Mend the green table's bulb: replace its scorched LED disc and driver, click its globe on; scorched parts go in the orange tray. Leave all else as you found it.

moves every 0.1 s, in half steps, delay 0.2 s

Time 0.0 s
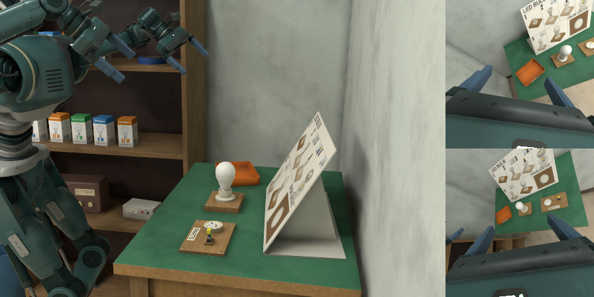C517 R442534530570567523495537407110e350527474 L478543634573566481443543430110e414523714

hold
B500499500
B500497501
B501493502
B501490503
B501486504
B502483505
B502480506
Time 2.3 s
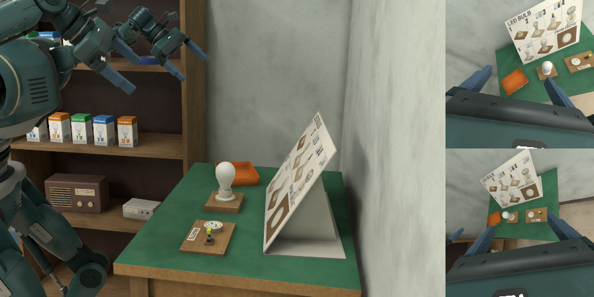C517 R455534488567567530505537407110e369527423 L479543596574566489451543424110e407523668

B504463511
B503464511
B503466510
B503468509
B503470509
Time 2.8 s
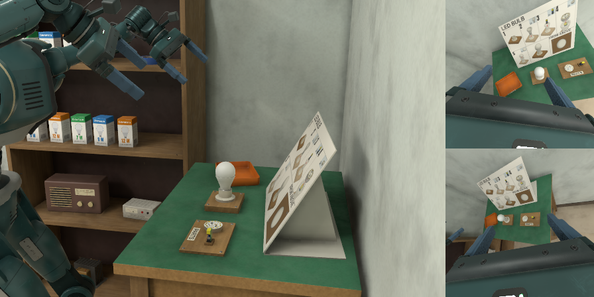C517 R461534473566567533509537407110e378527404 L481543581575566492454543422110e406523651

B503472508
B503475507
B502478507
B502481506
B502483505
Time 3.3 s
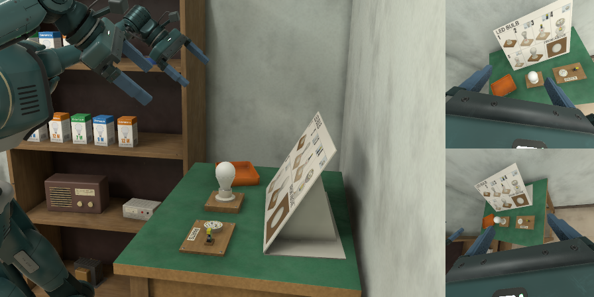C517 R466534461565567535512537408110e386527390 L483543570575566494456543421110e406523637

B501486504
B501490503
B501494502
hold
hold
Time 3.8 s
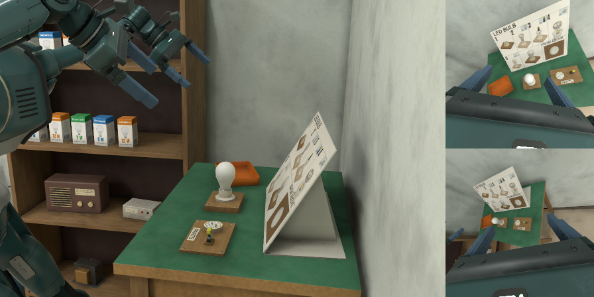C517 R469534455564567537514537408110e390527382 L484543564575566496458543420110e405523630

hold
hold
hold
R499512496501500504475 L505510507498498500460
R497530492503498508500 L511524517494494503460
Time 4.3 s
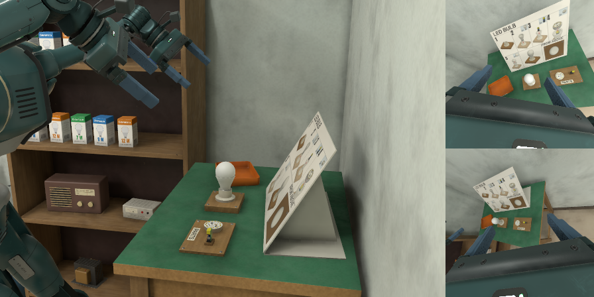C517 R470534455564567537514537408110e390527382 L484543564575566496458543420110e406523629

R494556485506498511500 L521544533491488505460
R493578479509496517500 L531560546487484506465
R491596479511494521500 L537576555485482508500
R491606483512494523500e504632516 L539582559483480509500
R491608493513492522500e489610520 L540584561483480509500
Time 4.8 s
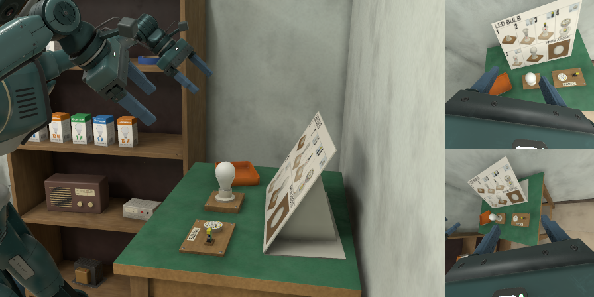C517 R468545451558571541512542410085e393542381 L488552570573568497463536414081e404528631

R492606503513490518500 L540582563483480509500
R495604521510486515500 L538584563483480511500
R498600541510482513500 L536584561483478511500e500530502
R502592556509482509500 L536582561483478509500e502526500
R506584568507482503500 L536582561483480509500
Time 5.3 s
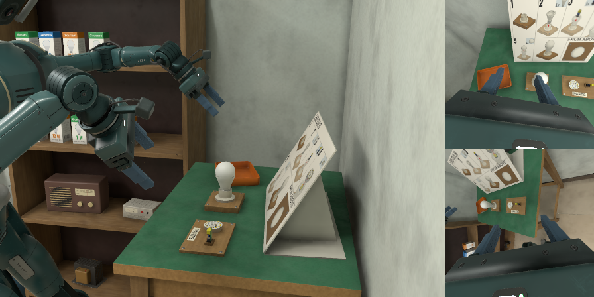C517 R466574451540574554511554417085e390571386 L498574587567574499478519404064e403539634

R512570579504480499500e538534525 L533578560483482509500
R517558588501482496500e553546541 L530568554485482506500
R520548594499484492500e558554552 L522550539488486504500
R521538598497484490500 L513532522494492503500
R526530601494484489500 L505512509
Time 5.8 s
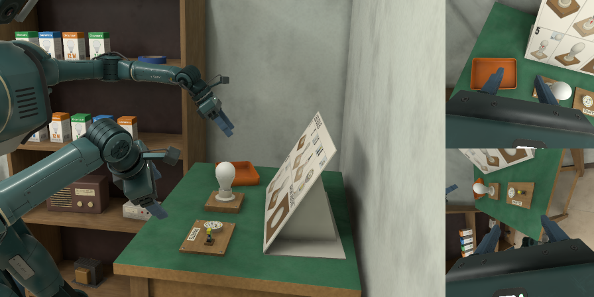C517 R468595470527572563524559423085e397580392 L507595603561580499495503400064e405546632

R528524603492486487500
R532520602490488485500 L500500502500500500500
R533514600489488483500
R536508602487490484500 L500500500
R540504601485492482500
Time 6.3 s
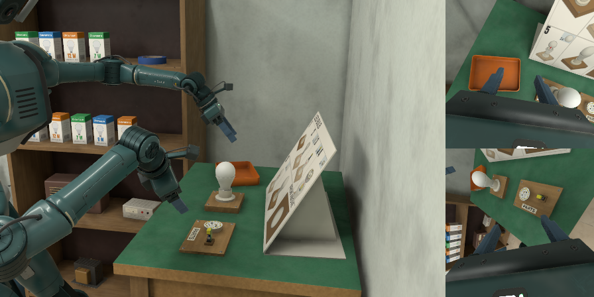C517 R475604497525574563541551424085e415592411 L509599606560580499499500400064e406548631

R542498601485492482500
R541494599483492480500
R543492599483494480500
R545490598483496480500
R547488598481496479500
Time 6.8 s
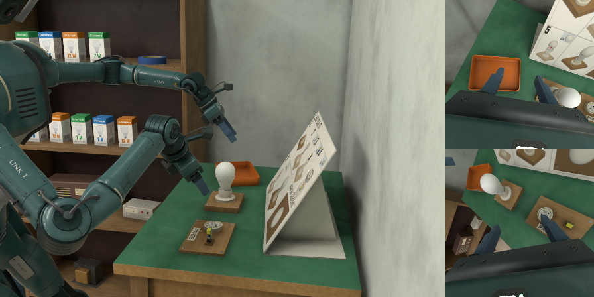C517 R485606525531578555555533423085e432592436 L509599606559580499499500400064e406548631

R547486596481496479500
R542486591483496480500
R539486581485496482500
R529490558490498487500
R520492535495498493500
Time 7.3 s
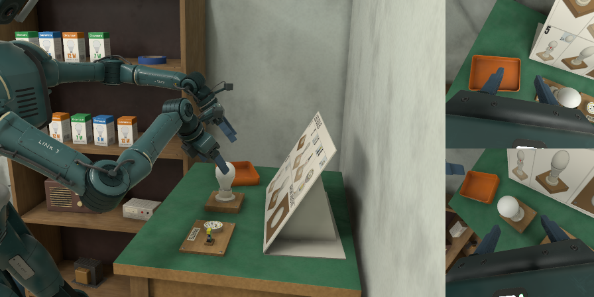C517 R496604551542580543563509423085e442583462 L509599606559580499499500400064e406548632

R511494517497500496500
hold
hold
R502500498
hold
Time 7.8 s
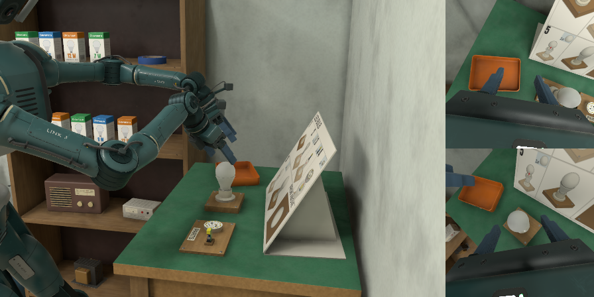C517 R500603560547579539564500423085e444577473 L509599606560580499498500400064e406548631

hold
R501510504500500500487
R501522508
R500536512
R502542516
R507542517e498498510
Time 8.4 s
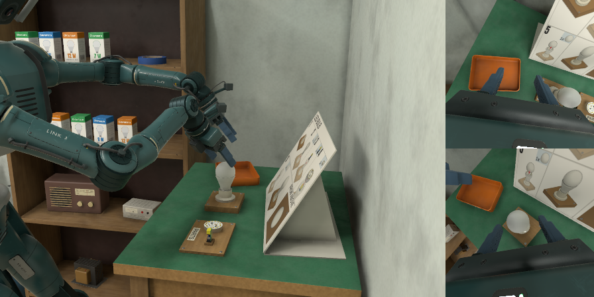C517 R501606561547579539564500423072e443578473 L509599606559580499498500400064e406548632

R510534515e500492512
R512526510e498496512
R509520509
R505510505
R502502502
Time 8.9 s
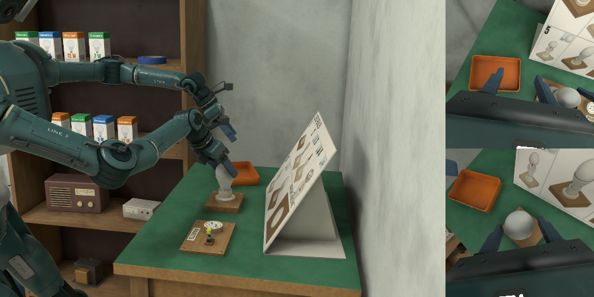C517 R503615564547579539564500423072e442578477 L509599606560580499499500400064e406548632

hold
R500500500500500500460
R500500500500500500460
R500500500500500500460
R500500500500500500460
R502500500500500500490
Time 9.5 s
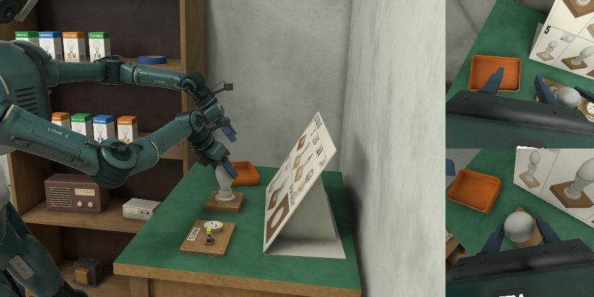C517 R503616565547579539564500423062e442578478 L509599606559580499498500400064e406548631

R502500500500500500490
R502500500500500500490
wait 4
R502494500
R502486500
R502476500
R500464498 L500498498
R499454494 L498502490
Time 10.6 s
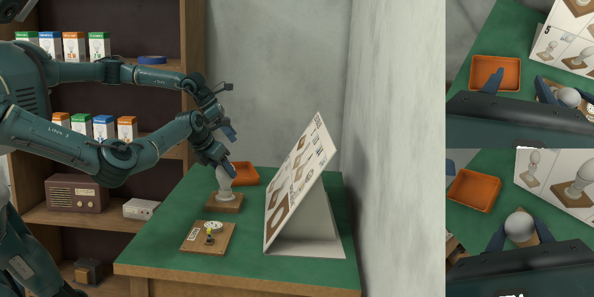C517 R503615565546579539564500423056e442578478 L509600606559580499498500400064e406548632

R500438484500502500500 L496504476500502500500
R501434455500506500500 L495506452500506500500
R503442425500510500500 L492508432500510500500
R504452406500510500500 L489510415500512500500
R503456402500512502500 L488512407500512500500
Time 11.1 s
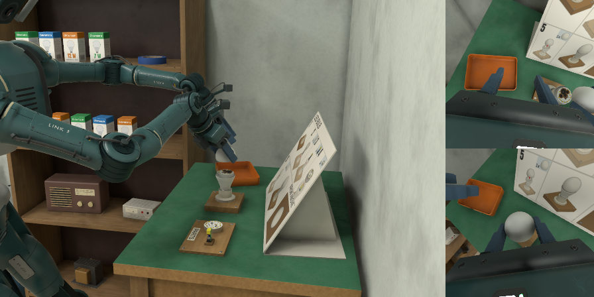C517 R503601561548579538563500422056e445574473 L508600601560580498497500400064e407548631

R503460402498512502500 L487516403500512500500
R505460402498512500500 L488520405500510500500e530506471
R505460402500512500500 L491522412500510500500
R505460400500512500500e496494434 L491520427500508500500
R505460400500512500500e492496436 L492516449500506500500
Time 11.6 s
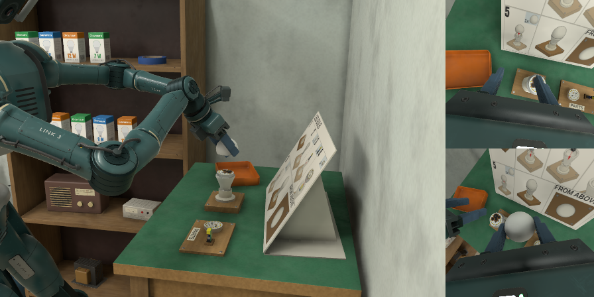C517 R505589535552579533554500416056e447573453 L505604576559580492486500401064e413550625

R503460402500512502500 L495510468
R503460402500512502500 L498506486
R505458402498512500500 L499502494
R505458402498514500500
R504458404500514500500
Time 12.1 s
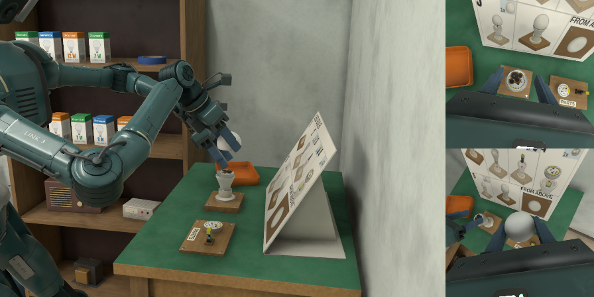C517 R506578509555579528544501410056e445571435 L504607564559580489481500402064e417552620

R502462409500512500500
R502466421500508500500
R503476443500506500500
R502484463500504500500
R502494484
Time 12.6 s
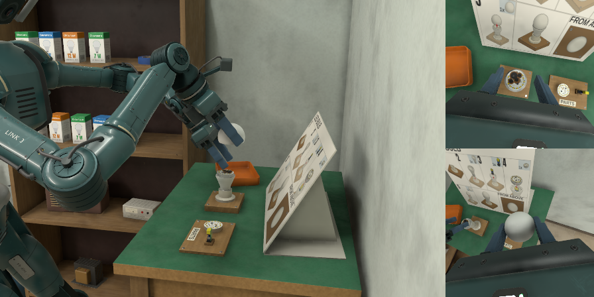C517 R507567484558579521535500406056e441566420 L504607564559580489481500402064e417552620

R501498496498502500500
hold
R500500500
L500502500500500500491
L500510502
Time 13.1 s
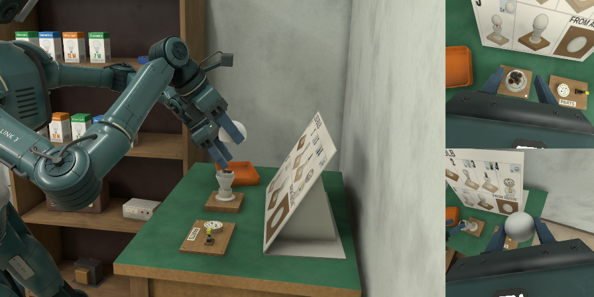C517 R507565479558579520532500405056e440564418 L504607564559580489481500402064e417552620

L501518504
L499524504
L499526504
L500524502
L500518500
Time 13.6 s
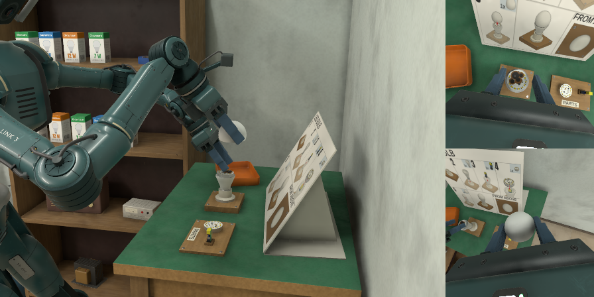C517 R507565479558579520532500405056e440564418 L504611564559580489481500402055e417554620

L500510500
hold
hold
L500500500500500500460
L500500500500500500460
